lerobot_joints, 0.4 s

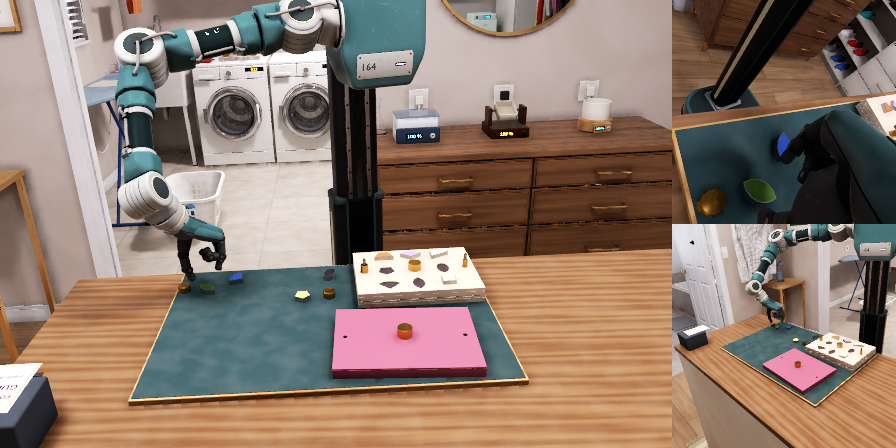R joints 38 84 -78 83 123 -73 -135, 281 -446 944, 0 0 -100, -46 89 0, 30, tips 15 16 124, 15 78 125, 6 43 74, -10 40 66, -22 39 59. Torso joints 883. Base. Camera 1406 -462 1495, -89 24 -39, 27 96 -4
{"j1.pos": 38.4, "j2.pos": 83.6, "j3.pos": -78.4, "j4.pos": 82.6, "j5.pos": 122.8, "j6.pos": -72.9, "j7.pos": -135.3, "grip.pos": 31, "thumb_x.pos": 15.0, "thumb_y.pos": 15.9, "thumb_z.pos": 124.4, "index_x.pos": 15.1, "index_y.pos": 78.0, "index_z.pos": 125.1, "middle_x.pos": 5.8, "middle_y.pos": 43.4, "middle_z.pos": 74.2, "ring_x.pos": -10.0, "ring_y.pos": 40.4, "ring_z.pos": 66.2, "little_x.pos": -21.6, "little_y.pos": 38.6, "little_z.pos": 59.0, "t1.pos": 883.4, "forward.pos": 0.0, "left.pos": 0.0, "turn_left.pos": 0.0}

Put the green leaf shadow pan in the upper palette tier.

{"j1.pos": 37.3, "j2.pos": 82.1, "j3.pos": -78.8, "j4.pos": 80.7, "j5.pos": 123.2, "j6.pos": -71.7, "j7.pos": -136.5, "grip.pos": 31, "thumb_x.pos": 14.5, "thumb_y.pos": 15.7, "thumb_z.pos": 124.5, "index_x.pos": 15.2, "index_y.pos": 78.5, "index_z.pos": 125.2, "middle_x.pos": 5.9, "middle_y.pos": 43.5, "middle_z.pos": 73.7, "ring_x.pos": -10.0, "ring_y.pos": 40.0, "ring_z.pos": 65.7, "little_x.pos": -21.4, "little_y.pos": 38.6, "little_z.pos": 59.1, "t1.pos": 883.4, "forward.pos": -0.1, "left.pos": -0.1, "turn_left.pos": 0.0}
